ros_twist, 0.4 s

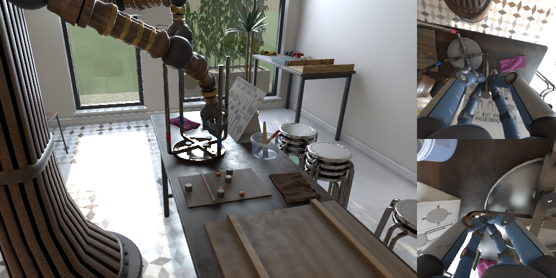R 734 195 74, 22 8 -97, -88 45 -16, 0, tips 0 -7 180, 11 0 179, -1 12 179, -11 1 180. L 571 314 424, 0 0 -100, -82 57 0, 14, tips 0 16 179, 17 0 179, 0 -17 180, -17 0 179. Base. Camera 301 -1199 685, 24 88 -40, 96 -26 1

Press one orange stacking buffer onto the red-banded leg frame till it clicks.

right_twist: {linear: {x: -0.002, y: 0.001, z: 0.004}, angular: {x: 0.00, y: 0.00, z: 0.00}}
right_gripper: {position: 0.027}
right_thumb: {thumb_x: 0.000, thumb_y: -0.155, thumb_z: 0.100}
right_index: {index_x: 0.173, index_y: -0.001, index_z: 0.151}
right_middle: {middle_x: 0.000, middle_y: 0.174, middle_z: 0.148}
right_ring: {ring_x: -0.177, ring_y: 0.001, ring_z: 0.155}
left_twist: {linear: {x: 0.000, y: 0.000, z: 0.000}, angular: {x: 0.00, y: 0.00, z: 0.00}}
left_gripper: {position: 0.000}
left_thumb: {thumb_x: 0.000, thumb_y: 0.003, thumb_z: 0.003}
left_index: {index_x: 0.003, index_y: 0.001, index_z: 0.001}
left_middle: {middle_x: 0.000, middle_y: 0.000, middle_z: 0.000}
left_ring: {ring_x: -0.003, ring_y: 0.001, ring_z: 0.002}
cmd_vel: {linear: {x: 0.000, y: 0.000}, angular: {z: 0.000}}
